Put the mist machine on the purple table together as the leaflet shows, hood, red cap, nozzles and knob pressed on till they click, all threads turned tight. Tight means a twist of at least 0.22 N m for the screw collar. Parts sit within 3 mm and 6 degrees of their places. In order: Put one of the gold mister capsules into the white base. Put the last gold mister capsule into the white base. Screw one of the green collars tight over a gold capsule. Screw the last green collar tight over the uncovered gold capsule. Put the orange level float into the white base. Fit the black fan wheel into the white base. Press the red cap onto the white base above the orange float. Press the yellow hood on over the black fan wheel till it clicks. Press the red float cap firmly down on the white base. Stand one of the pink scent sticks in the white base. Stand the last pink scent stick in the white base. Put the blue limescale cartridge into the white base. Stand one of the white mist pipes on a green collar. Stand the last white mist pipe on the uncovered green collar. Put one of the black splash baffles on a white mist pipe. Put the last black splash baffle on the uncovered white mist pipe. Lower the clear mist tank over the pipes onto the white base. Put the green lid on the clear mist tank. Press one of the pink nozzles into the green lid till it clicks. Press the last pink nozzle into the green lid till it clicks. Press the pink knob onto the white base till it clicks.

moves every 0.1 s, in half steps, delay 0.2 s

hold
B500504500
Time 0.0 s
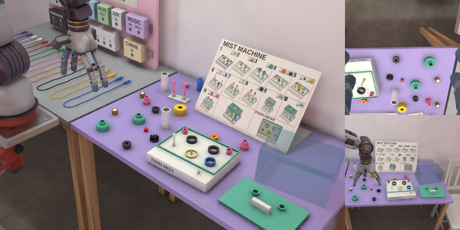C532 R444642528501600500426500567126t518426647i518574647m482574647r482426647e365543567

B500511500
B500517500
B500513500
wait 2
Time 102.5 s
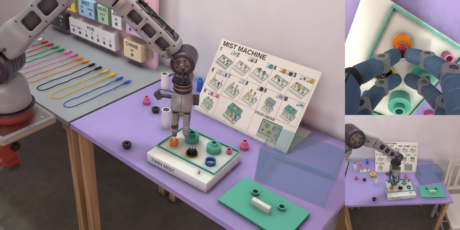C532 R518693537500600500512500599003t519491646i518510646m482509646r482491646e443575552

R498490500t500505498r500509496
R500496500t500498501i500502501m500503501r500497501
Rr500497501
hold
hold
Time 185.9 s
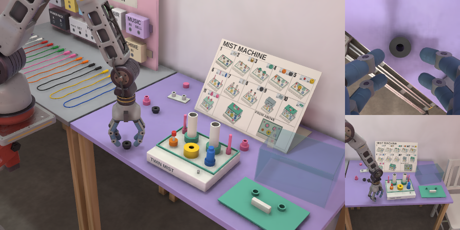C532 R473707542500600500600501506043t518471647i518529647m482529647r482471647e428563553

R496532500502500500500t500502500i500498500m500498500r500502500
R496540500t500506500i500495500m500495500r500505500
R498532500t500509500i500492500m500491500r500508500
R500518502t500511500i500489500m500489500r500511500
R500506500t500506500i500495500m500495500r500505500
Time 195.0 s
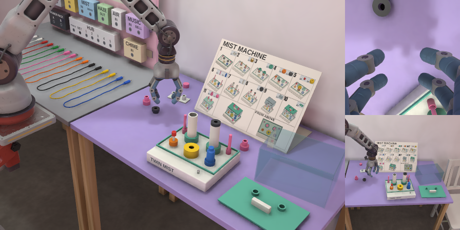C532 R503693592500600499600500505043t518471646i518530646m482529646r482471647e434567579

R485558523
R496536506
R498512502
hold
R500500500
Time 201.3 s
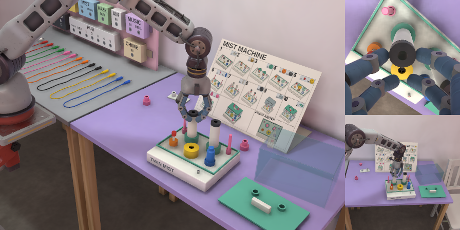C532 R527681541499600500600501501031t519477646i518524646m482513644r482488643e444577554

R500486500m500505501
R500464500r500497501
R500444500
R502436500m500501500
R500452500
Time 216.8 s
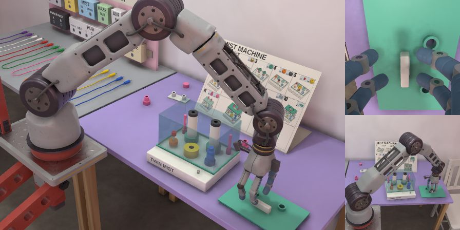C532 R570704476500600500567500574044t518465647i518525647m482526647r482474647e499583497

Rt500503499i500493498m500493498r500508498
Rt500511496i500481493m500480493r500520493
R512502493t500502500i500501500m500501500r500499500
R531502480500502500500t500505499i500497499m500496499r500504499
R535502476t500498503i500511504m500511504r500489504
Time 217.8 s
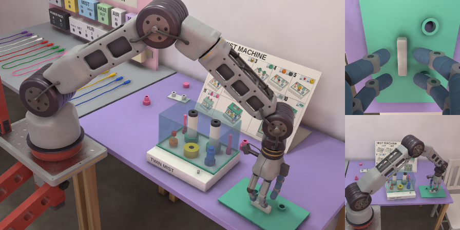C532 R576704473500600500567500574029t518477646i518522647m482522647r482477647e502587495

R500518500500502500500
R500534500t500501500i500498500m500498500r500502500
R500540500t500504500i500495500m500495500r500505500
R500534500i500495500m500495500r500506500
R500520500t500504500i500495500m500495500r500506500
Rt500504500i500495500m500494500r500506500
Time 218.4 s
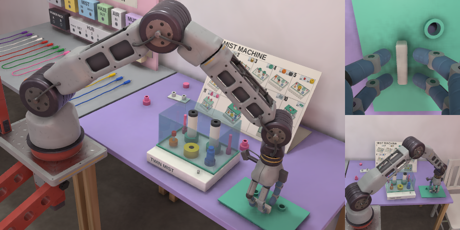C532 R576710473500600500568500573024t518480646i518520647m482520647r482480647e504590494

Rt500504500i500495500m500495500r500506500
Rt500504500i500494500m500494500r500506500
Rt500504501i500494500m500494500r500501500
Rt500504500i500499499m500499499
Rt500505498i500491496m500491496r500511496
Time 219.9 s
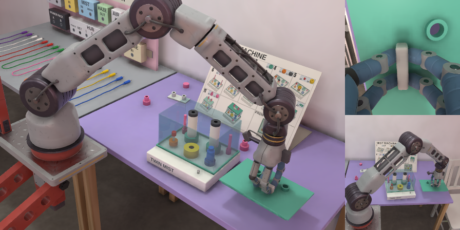C532 R575691474500600500568500573007t518488645i518512646m482512646r482488646e498581496

R484398541
R479412557502498500500
R470436578502496502500
R463464594504496502500
R456488601
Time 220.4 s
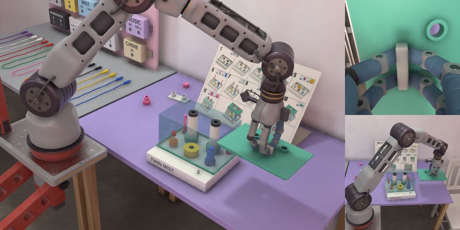C532 R571665484501600501567499574007t518488645i518512646m482512646r482489646e487569503

R447498599502498500500
R437500594502496500500
R429500588504496500500
R422500580504496502500
R416502575504498502500
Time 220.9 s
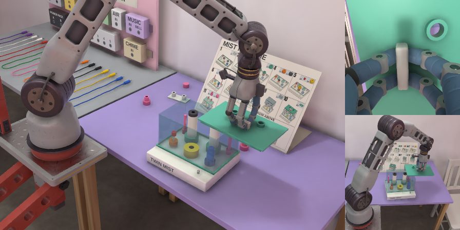C532 R558663509500600502565498576007t518488645i518512646m482512646r482489646e475559514

R412502571504498502500
R410500567504496500500
R423506554
R444516537
R469520522
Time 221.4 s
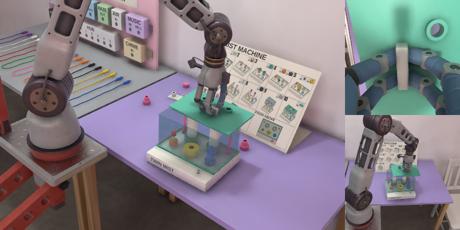C532 R536664527500600505563496578007t518488645i518512646m482512646r482489646e459550521

R486512509
hold
hold
R502498500
hold
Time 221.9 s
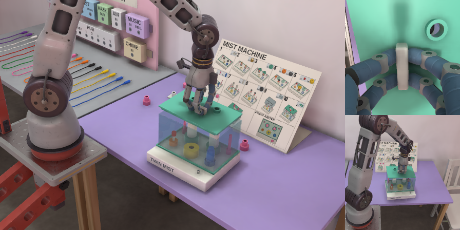C532 R530667531500600505563496578007t518488645i518512646m482512646r482489646e454549522

hold
R500506500502500498500
R498514500504500498500
R498516498504500498500
R498510498
R502504494
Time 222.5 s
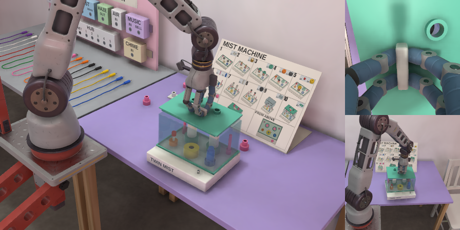C532 R530669531501600507563494578007t518488645i518512646m482512646r482489646e455549522

R501502490
R501502490498500500500
R500504496496500500500
R502506502494500500500
R500508504494500500500
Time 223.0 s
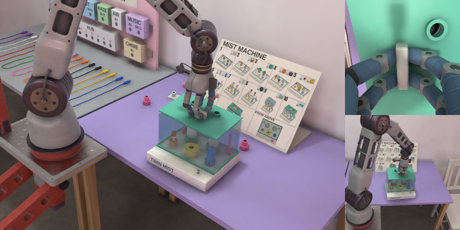C532 R530670530501600507563494578007t518488645i518512646m482512646r482489646e456549521

R500508506494500500500
R500508504494500500500
R500504504
hold
hold
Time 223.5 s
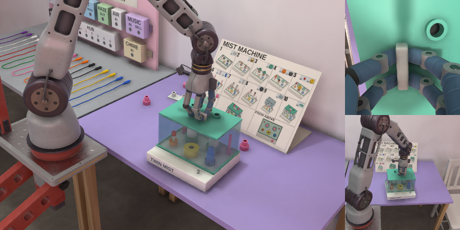C532 R531672530501600501563498578007t518488645i518512646m482512646r482489646e457550523

Rt500519490i500470483m500469482r500530483
Rt500507498i500489496m500489496r500511496
Rt500499500i500500501m500500501r500500501
Ri500501500m500501500r500499500
Rt500500499
R500502500t500500499i500501499m500500499r500500499
Rt500498499i500502499m500502499r500498499
Rt500494500i500506499m500507499r500494499
Rt500493500i500506500r500493499
Rt500496501m500505500r500496500
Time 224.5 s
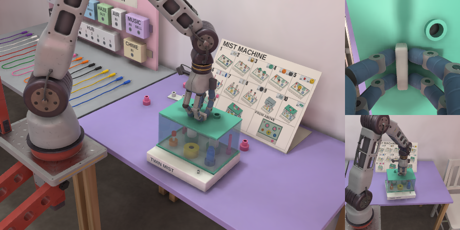C532 R531672531501600501563498578013t518485646i518514646m482514647r482485647e457550523

R502482500t500497501i500504501m500504501r500496501
R504450502i500504501m500503501
R527440509r500498500
R563458523498502500500
R596486533
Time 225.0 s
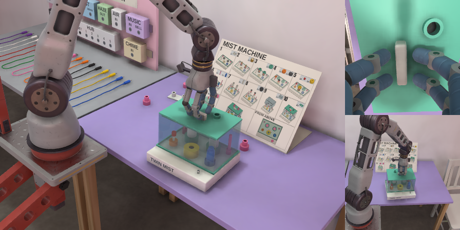C532 R531668531501600502563498578027t518478646i518521647m482522647r482478647e455549523

R610502536500504502500
R612516536500504500500
R610526536500504500500
R600540534500504500500
R592560531500504500500
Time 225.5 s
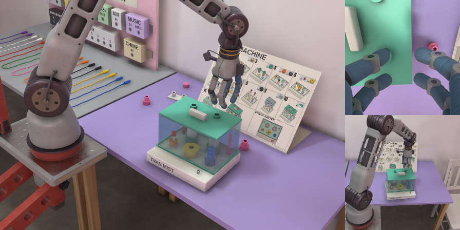C532 R553664538500600501565500576029t518478647i518523647m482522647r482477646e471556526

R576580526
R559596519
R541608514
R527614509
R514604505
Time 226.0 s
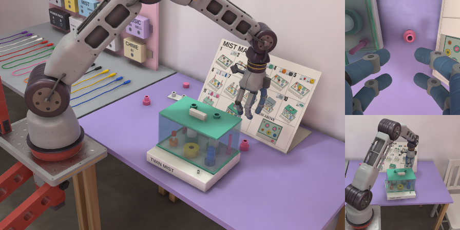C532 R574680545499600500566501575029t518478647i518523647m482523647r482477646e493573531

R508584502
R502554502
R500526500
hold
hold
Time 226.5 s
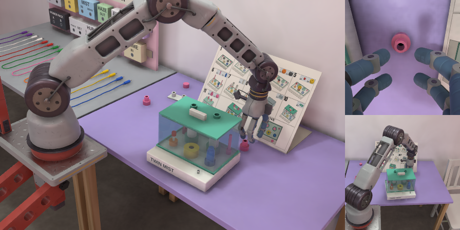C532 R579703547499600500566500575029t518478647i518523647m482523647r482477646e503585534

hold
R498518498
R498536496498502498500t500502500i500498500m500498500r500501500
R498544496t500505500i500494500m500494500r500505500
R498532500t500508500i500491500m500491500r500508500
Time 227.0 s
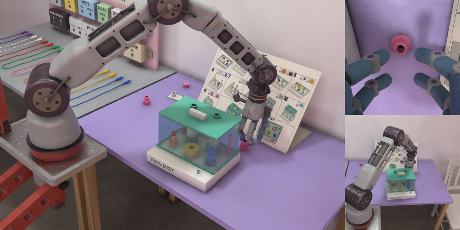C532 R578706546500600500566500575029t518478647i518523647m482523647r482477646e504586534

R500520500t500507500m500494500r500511500
R500508500t500505500i500494500m500494500r500505500
Rt500500499i500499500m500495500r500505500
Rt500504498i500494498m500495498r500503499
Rt500508497i500489496m500491496r500508497
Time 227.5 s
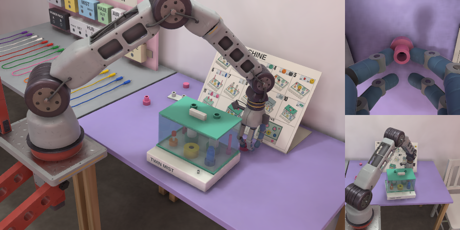C532 R578711546500600500567500574016t518484647i518516647m482514647r482487647e506589534

Rt500512496i500484494m500488494r500512494
Ri500484494
R498486500t500511496m500492497
R498458500m500493497r500507497
R498424498t500509497i500486495m500495498r500505498
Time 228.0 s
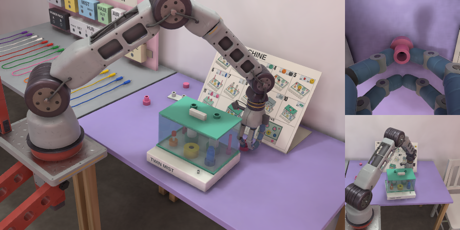C532 R578712546500600500567500574013t518486646i518515647m482506643r482494644e506589534

R496400496t500506498i500491497m500499500r500501500
R490386493t500505498i500492497m500501500r500499500
R483382489
R473386481
R461392476500500502500t500507498i500491497m500498500r500502500
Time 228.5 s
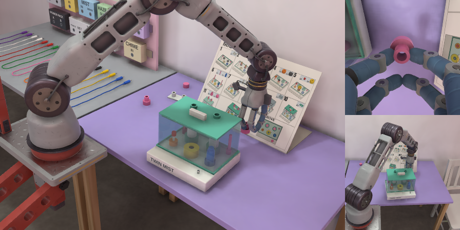C532 R576690545501600500567500574014t518485647i518515647m482507644r482492644e498579533

R444406467t500506498i500492497m500500501r500501500
R428422458t500507498i500491497m500498500r500502500
R415440449t500506498i500492498m500500499r500501500
R409452445
R421478452t500507497i500490496m500498499r500502499
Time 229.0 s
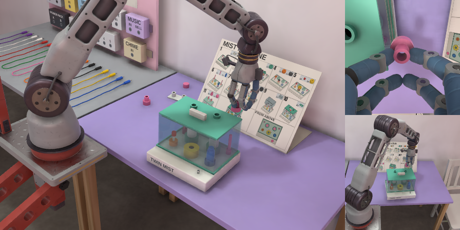C532 R563666537501600500567500574014t518485647i518515647m482507645r482492644e481563528

R446510469i500488495m500497499r500503498
R475528485t500508497i500487495m500495499r500505498
R490518495t500505498i500492497m500500501r500499500
hold
R500500500
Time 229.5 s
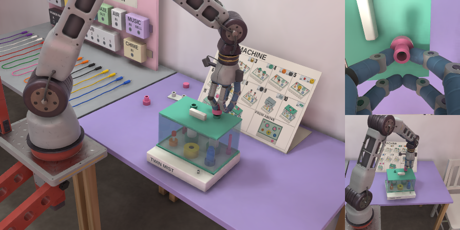C532 R549664528500600500567500574013t518485647i518515647m482506644r482493644e467554523

Rt500506498m500500499r500501500
Rt500507497i500490496m500498498r500503499
R504502500t500511496i500485494m500493496r500508497
R506504500498498502500i500484493m500492496r500508496
R504506498t500512496r500508497
R500508500
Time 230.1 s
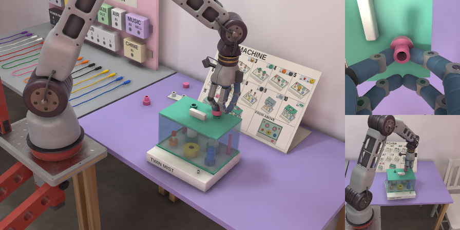C532 R549665528500600500567500574013t518486647i518515647m482506644r482494644e468554523

R500508500r500507497
R500506500
R500500500t500513494i500481492m500490495r500509495
Rt500514493i500479491m500488494r500512494
hold
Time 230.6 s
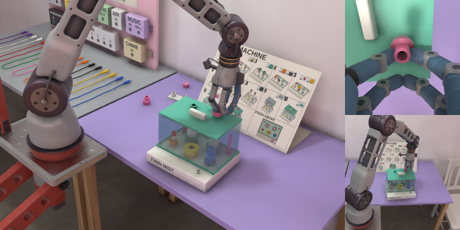C532 R549666528499600499566501575012t518486647i518514646m482506643r482494644e469555523

Rt500514494
hold
hold
R498510500502502500500t500511495i500482492m500491496r500509496
R498518500t500510496i500484494m500493497r500507497
R498524500t500511495i500482492m500491496r500508496
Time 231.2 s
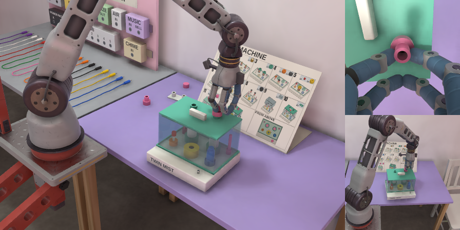C532 R549666528499600499566501575012t518487646i518514646m482506643r482494644e469555523

R498524502t500513495i500479491m500488494r500512494
R498520502500500498500t500515493i500476489m500485492r500515492
R498520502t500518492i500474487m500482490r500517490
Rt500520491i500471486m500480489r500520489
Rt500522489i500469483m500477486r500522486
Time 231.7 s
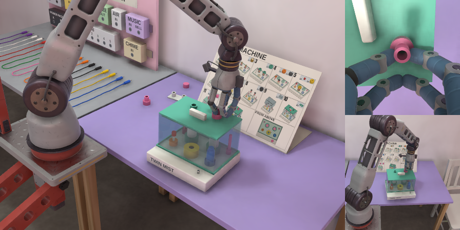C532 R549669528499600500567501574011t518486646i518514646m482505643r482494644e470556523

R498506502
R498500502i500469483m500478487r500522487
R500498502
R500498502
Rt500520491i500472486m500481489r500519489
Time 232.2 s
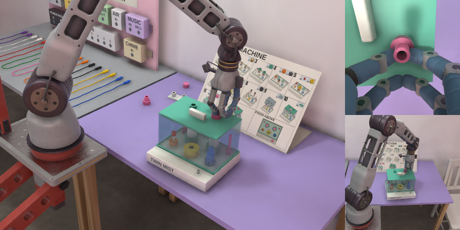C532 R549669528499600500567500574010t518487646i518513646m482505643r482495643e470556523

Rt500513495i500481492m500490495r500510495
Rt500510496i500485494m500494497r500506497
Rt500505498i500492497m500497499r500503499
R500498500t500501500i500499500m500499500r500501500
Rt500500499i500500499m500499500r500501500
Rt500500499i500500499m500500499r500500499
Rt500500499i500500499m500500499r500500499
Rt500500499m500501499r500499499
